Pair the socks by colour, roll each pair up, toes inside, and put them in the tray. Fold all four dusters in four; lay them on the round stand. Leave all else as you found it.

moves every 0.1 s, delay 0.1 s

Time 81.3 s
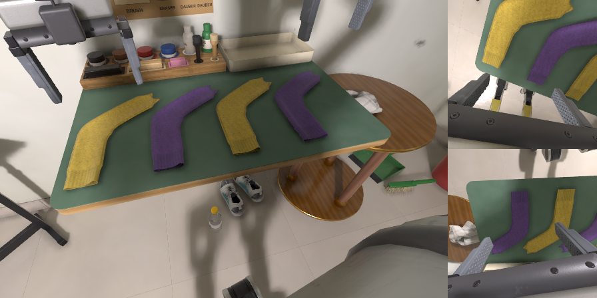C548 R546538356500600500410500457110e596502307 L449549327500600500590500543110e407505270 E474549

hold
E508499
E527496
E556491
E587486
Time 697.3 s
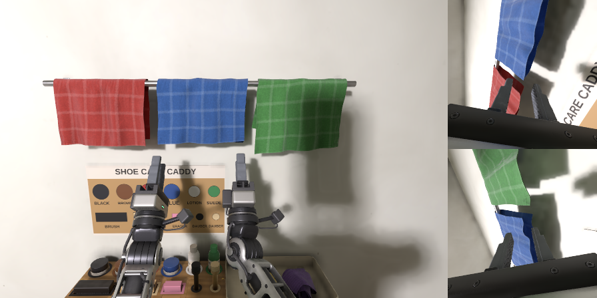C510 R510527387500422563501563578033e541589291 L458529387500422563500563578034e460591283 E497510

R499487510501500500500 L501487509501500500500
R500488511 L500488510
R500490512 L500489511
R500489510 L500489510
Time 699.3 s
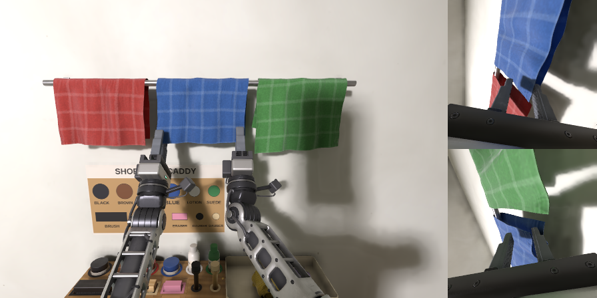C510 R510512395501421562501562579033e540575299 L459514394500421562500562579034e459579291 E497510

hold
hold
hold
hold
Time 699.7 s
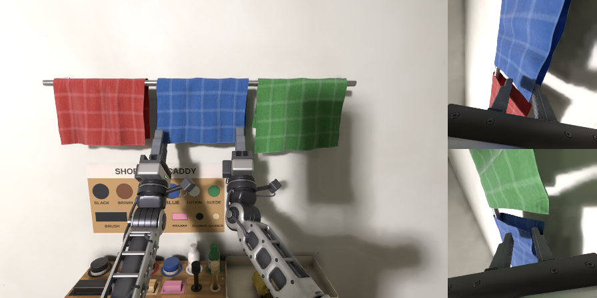C510 R510512395501421562501562579033e540575299 L459514394500421562500562579034e459579291 E497510

R499500500500500500493 L500500500500500500493
hold
R500499500500500500493
L500500500500500500493
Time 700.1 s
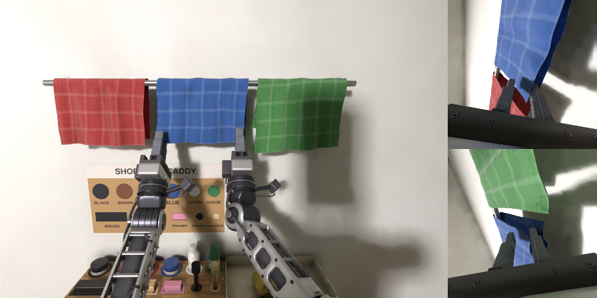C510 R510512395501421562501562579019e540575299 L459514394500421562500562579027e459579291 E497510

R500500500500500500493
L500500500500500500493
R500500500500500500496
L500500500500500500495
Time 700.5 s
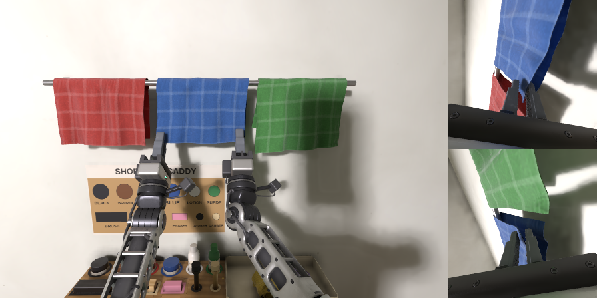C510 R510512395501421562501562579007e540575299 L459514394500421562500562579013e459579291 E497510

R500500500500500500497
L500500500500500500497
hold
hold
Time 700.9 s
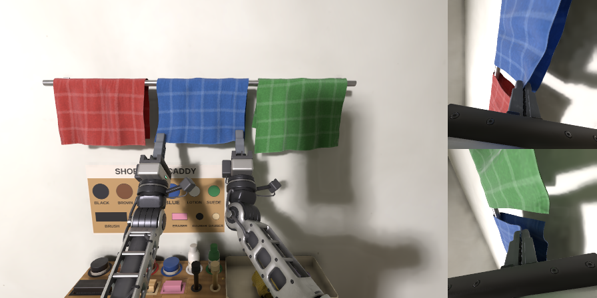C510 R510512395501421562501562579002e540575299 L459514394500421562500562579002e459579291 E497510

R500500500500500500497
L500500500500500500497
hold
R500500500500500500504
L500500500500500500504
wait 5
Re506497502
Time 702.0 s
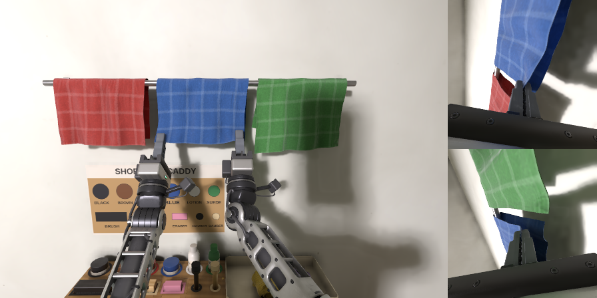C510 R510512395501421562501562579002e540575299 L459514394500421562500562579002e459579291 E497510

Re513494505
Re516492506
Re515491506
Re514490506
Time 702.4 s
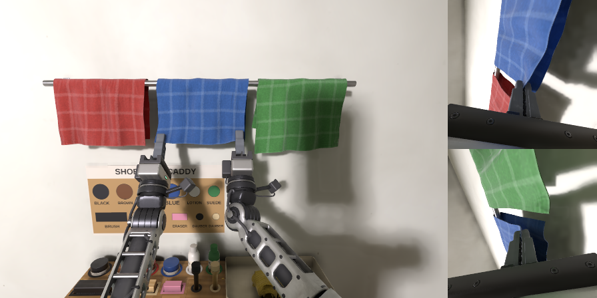C510 R510512395501421562501562579002e544573300 L459514394500422562500562578002e459579291 E497510

Re515488506
Re514487506
Re512486506
Re511484506
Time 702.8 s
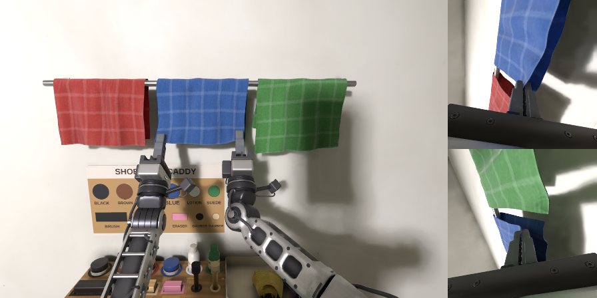C510 R510512395501421562501562579002e550568303 L459514394500422562500562578002e459579291 E497510

Re510483505
Re509482505
Re508480505
Re506481504
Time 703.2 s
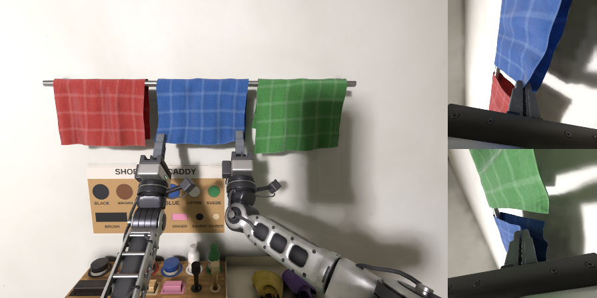C510 R510512395501421562501562579002e555561305 L459514394500421562500562579002e459579291 E497510

Re505480503
Re503480503
Re502479502
Re498480503
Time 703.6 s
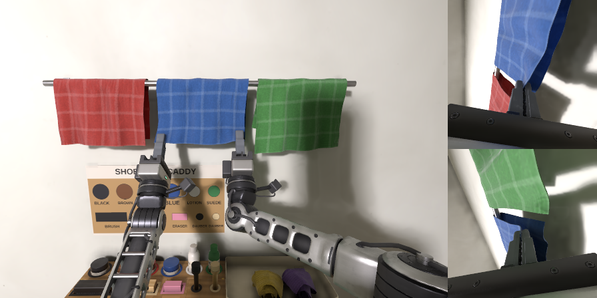C510 R510512395500421562501562579002e557552307 L459514394500421562500562579002e459579291 E497510

Re497480502
Re497480501
Re495480500 Le499500500
Re493481500
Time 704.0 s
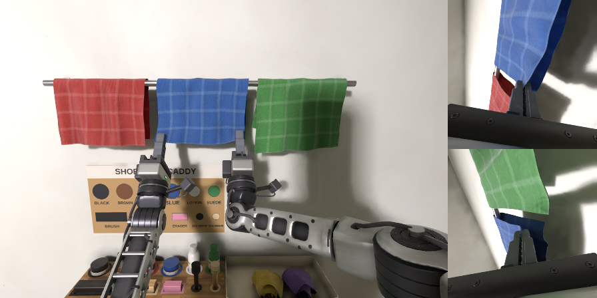C510 R510512395500421562501562579002e556544308 L459514394500421562500562579002e459579291 E497510

Re492481499
Re491481498 L499500499
R500499496498500500500 L499499496498501501500
R500498492495500500500 L500498493495503501500
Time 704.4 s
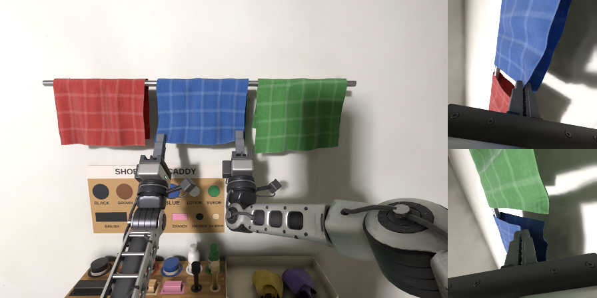C510 R510512395500421561501561579002e553535307 L459514394500421562501562579002e458579291 E497510

R501497487493500500500 L500496488493504500500
R501497483491500500500 L500495485492505500500
R500497481490500500500 L499495483490506501500
R500496481490499500500e520480493 L499496482490507501500
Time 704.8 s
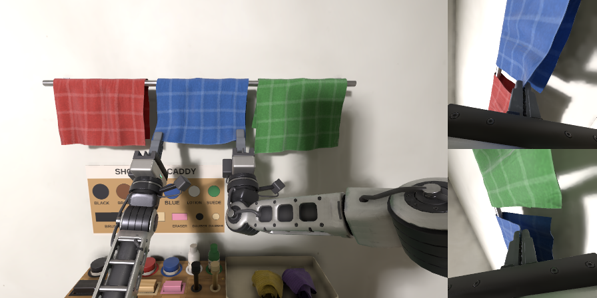C510 R510511390501428569501569572002e561528306 L458513389504428569504569572002e455586288 E497510

R500497481489499500500 L500497482490507501500
R501498482489500500500 L501497483489506501500
R501498483489500500500 L500497484489506502500
R500498483489500500500 L500499484489506503500
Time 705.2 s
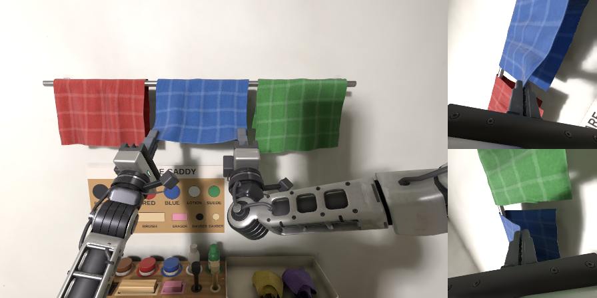C510 R510510381500442581500581558002e571520302 L458511381514441580510581558002e435591285 E497510

R499499483489500500500 L499499484489506503500
R500499483489500500500 L499498484489506503500
R501500484489500500500e509487492 L499498484489506504500
R501500484489500500500e508486491 L499498484489505504500
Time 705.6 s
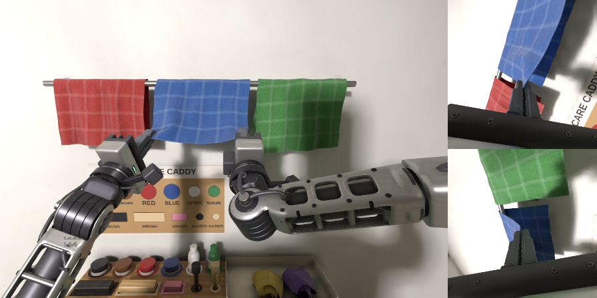C510 R510510373500456590500590544002e576515298 L458510373523456587510590543002e418587284 E497510

R500499484489500500500 L499499484490505503500
R500500485489500500500 L500499485490506503500
R500501485489500500500 L500499485489506503500
R500501484489500500500 L500500484489506504500
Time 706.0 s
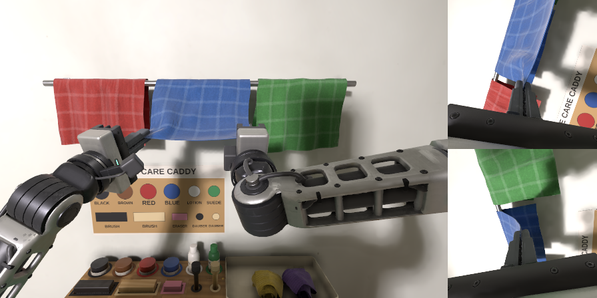C510 R510510366500472596500596528002e579510295 L458510367533471590508596528002e406579283 E497510

R501501483489500500500 L501501483489505504500
R502501483489500500500 L501501482489505503500
R502502483488500500500 L502502482489504503500
R502503482488500500500 L501503482489503504500
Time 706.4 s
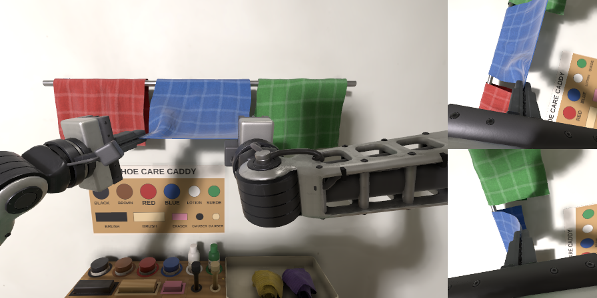C510 R510510360500486599500599514002e581508293 L458510360540486591505599513002e399573281 E497510

R502504482488501500500e503488491 L502503482489502505500
R502503482488501500500e503489491 L502503482488500506500
R502503481487500499500e504492493 L501503481488500506500
R503504481487500500500e504493493 L501503480489500505500
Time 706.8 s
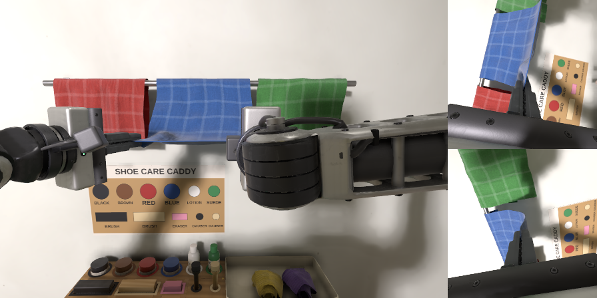C510 R511511352500504600500600496002e582503289 L459512352542505590498600496002e395565282 E497510

R502504480487500500500 L502504480489500505500
R502504480487500500500 L502504480488500505500
R503503480488500500500 L503503480488500505500
R504504480488500500500 L503504479489500505500
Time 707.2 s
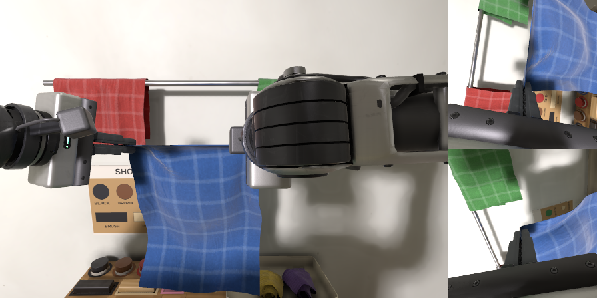C510 R512513343500523597500597477002e584501286 L459513343541523588490597479002e394557283 E497510

R503505480488500500500 L503504479489500505500
R503504481489500500500 L502504481490500505500
R502503485491500499500 L502503486492500504500
R502502490493500500500 L502503490494500503500
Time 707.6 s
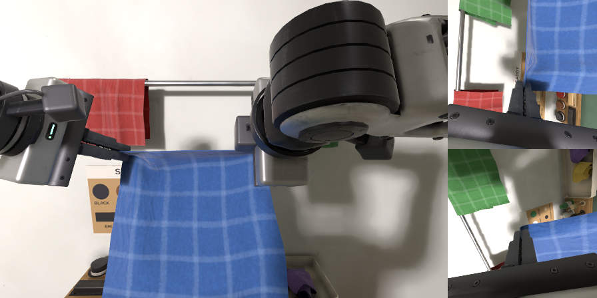C510 R513515334500540592500592460002e585499284 L460515334539540583483592464002e394550285 E497510

R501501495
L500500499499500500500
hold
hold
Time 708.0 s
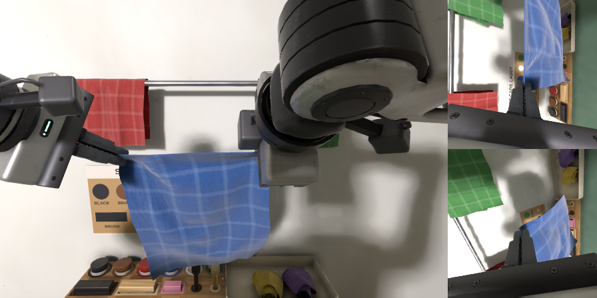C510 R513515331500545589500589455002e585499283 L461516332538545581480589459002e395547286 E497510

hold
hold
hold
hold
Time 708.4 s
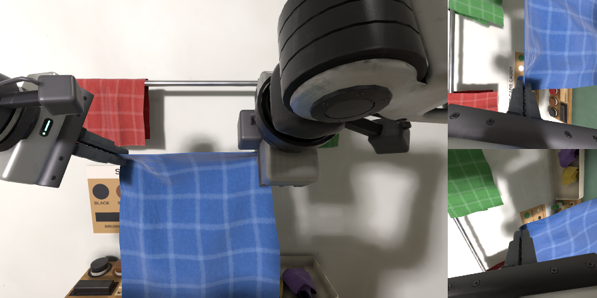C510 R513515331500545589500589455002e585499283 L461516332538545581481589459002e395547286 E497510

hold
hold
hold
hold
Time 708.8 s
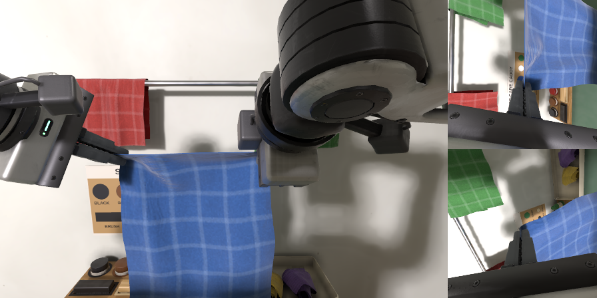C510 R513515331500545589500589455002e585499284 L461516332538545581481589459002e395547286 E497510

hold
hold
E500501
E497515
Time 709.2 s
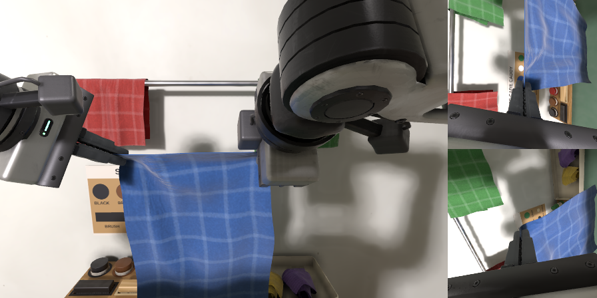C510 R513515331500545589500589455002e585499284 L461516332538545581481589459002e395547286 E497510

E489542
E481573
E476592
E477589
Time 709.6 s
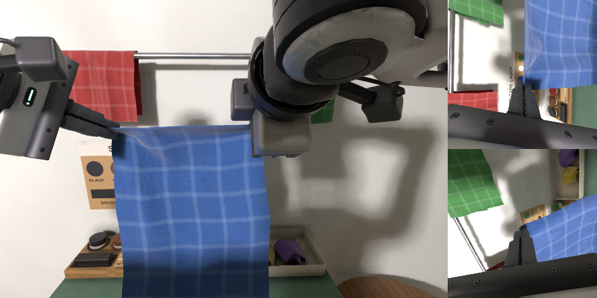C521 R508511332495545589502589455002e583494288 L456511330533545583483589458002e392543281 E494521

E484564
hold
hold
hold
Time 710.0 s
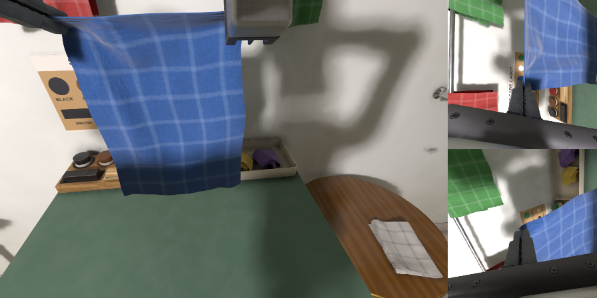C536 R501506334489545589505589455002e578489295 L449506328528545585485589457002e389537275 E490536

hold
hold
hold
hold
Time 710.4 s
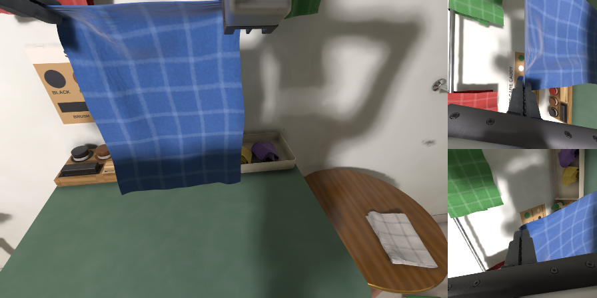C537 R501505334489545589505589455002e578489296 L448506328527545585486589457002e389537275 E490537

hold
hold
hold
hold
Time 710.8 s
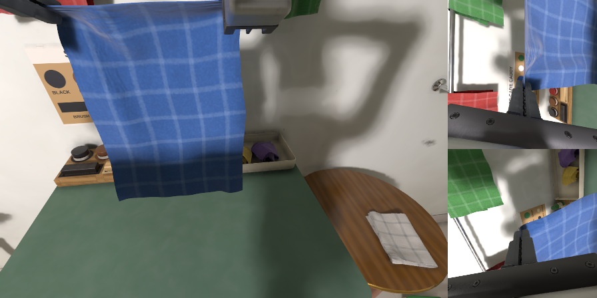C537 R501505334489545589505589455002e578489296 L448506328527545585486589457002e389537275 E490537

hold
hold
hold
hold
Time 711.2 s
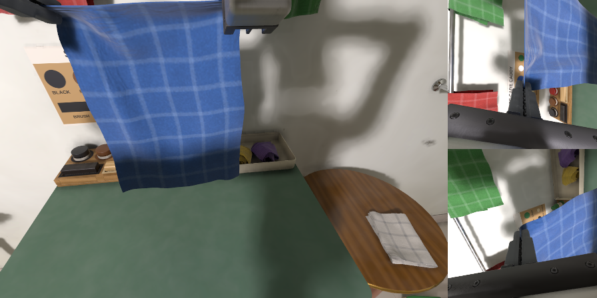C537 R501505334489545589505589455002e578489296 L448506328527545585486589457002e389537275 E490537

hold
hold
hold
hold
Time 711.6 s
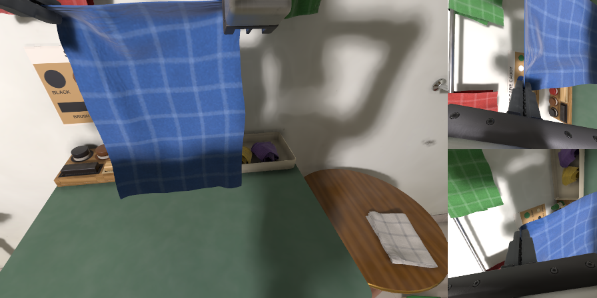C537 R501505334489545589505589455002e578489296 L448506328527545585486589457002e389537275 E490537

hold
hold
hold
hold
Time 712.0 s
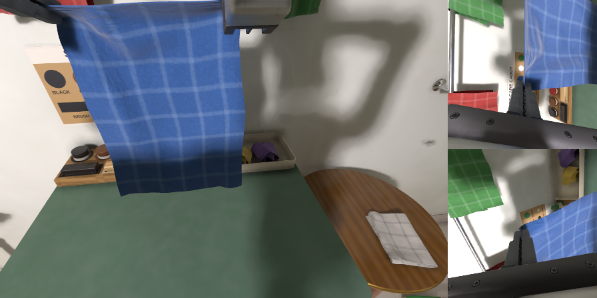C537 R501505334489545589505589455002e578489296 L448506328527545585486589457002e389537275 E490537

hold
hold
hold
hold
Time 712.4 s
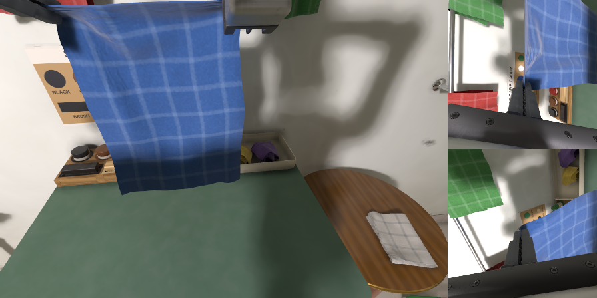C537 R501505334489545589505589455002e578489296 L448506328527545585486589457002e389537275 E490537

hold
hold
hold
hold
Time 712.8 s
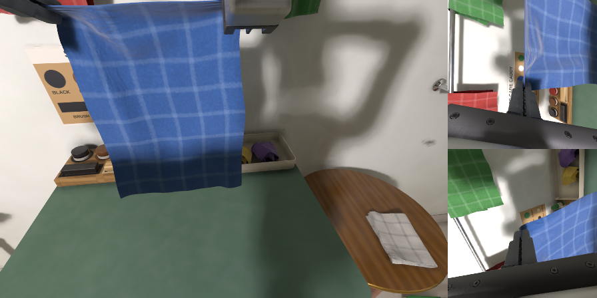C537 R501505334489545589505589455002e578489296 L448506328527545585486589457002e389537275 E490537

hold
hold
hold
hold
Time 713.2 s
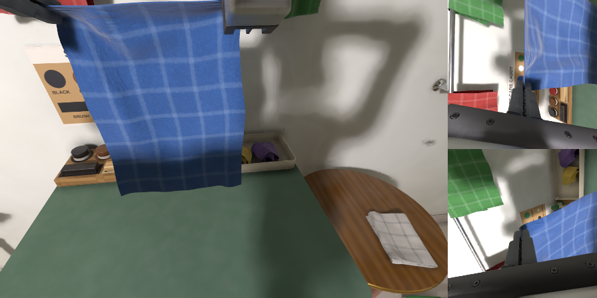C537 R501505334489545589505589455002e578489296 L448506328527545585486589457002e389537275 E490537

hold
hold
hold
hold
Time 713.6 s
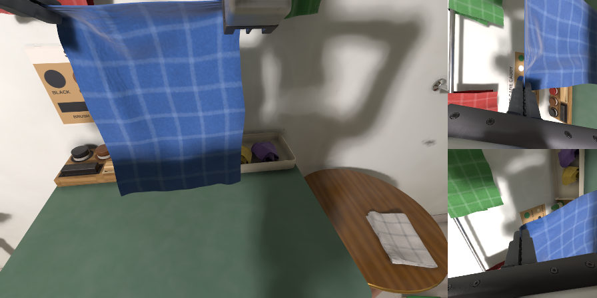C537 R501505334489545589505589455002e578489296 L448506328527545585486589457002e389537275 E490537

hold
hold
hold
hold
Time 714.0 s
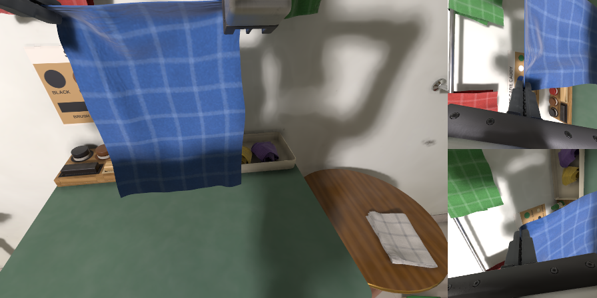C537 R501505334489545589505589455002e578489296 L448506328527545585486589457002e389537275 E490537

hold
hold
hold
hold
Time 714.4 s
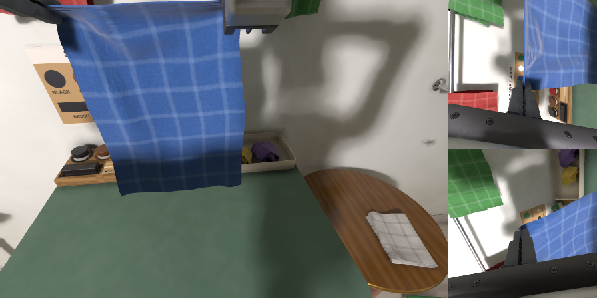C537 R501505334489545589505589455002e578489296 L448506328527545585486589457002e389537275 E490537

hold
hold
hold
R503502501499501499500 L503502500498499500500
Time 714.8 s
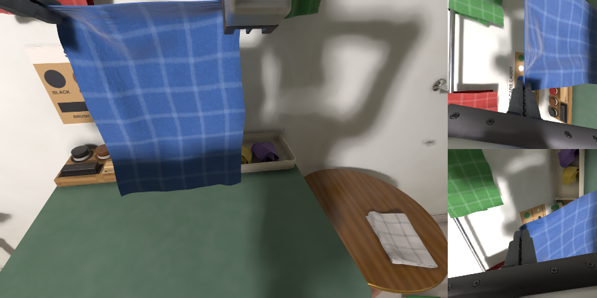C537 R501505334489545589505589455002e578489296 L448506328527545585486589457002e389537275 E490537

R506505501497501499500 L507505500497498500500
R510508501495500500500 L511507500495497501500e505490506
R512509500494500500500 L513509500494496502500e504484505
R513511498493500499500 L514510499493496502500e505482504
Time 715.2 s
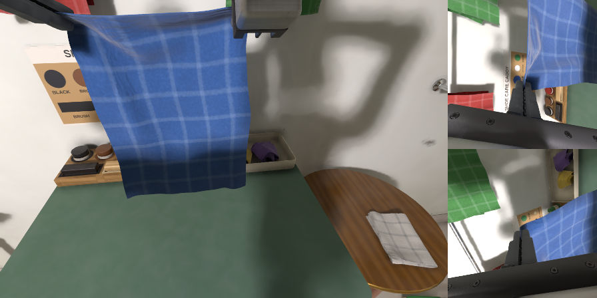C537 R504508335490550586506587451002e580490296 L452508328524550583487587452002e390535277 E490537

R513512497493500498500 L515511498493496501500e505482504
R514512497493500499500 L515512497493495501500e505482504
R514512496492500499500 L515512496493495501500e506479503
R514513495492500499500 L514513495492495501500e506481503
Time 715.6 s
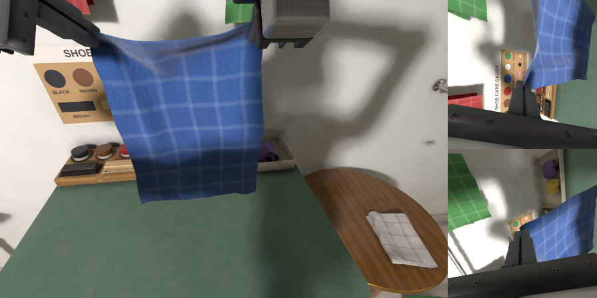C537 R511514333490560580507580441002e587494295 L459514327516560579489580441002e393525279 E490537

R513512495493500499500 L513512494492496501500e507482503
R512512494493500499500 L513512493493496501500e508483503
R512512493492501499500 L512513493493495501500e508482502
R512513492492501499500 L512513492492495501500e508482502
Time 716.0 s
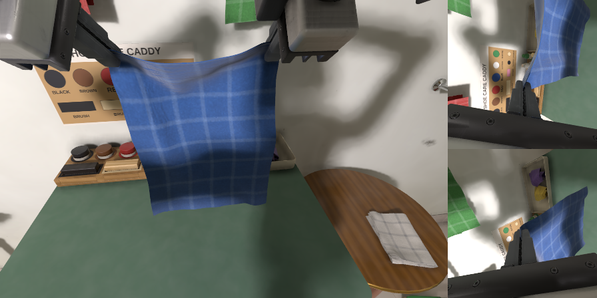C537 R515518331491567573508574433002e590496294 L464518325510567573492574433002e396519280 E490537

R511513492493500499500 L512513492493495501500e510482502
R511513491494500499500 L511513491493495501500e509483501
R511513490494500499500 L511513490493494500500e510483501
R511514489493500499500 L511513488494494500500e510483500
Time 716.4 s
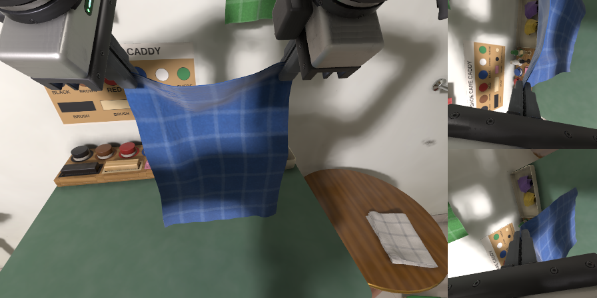C537 R520524327493574566509567426002e594499293 L469524321504575566496566425002e400511281 E490537

R511514487493500499500 L511513487494494500500e510483500
R511514486494500499500 L511514486494494500500e510483499
R510514485494500499500 L511514485494495499500e511483498
R510513486494500499500 L510513485494495499500e510485498
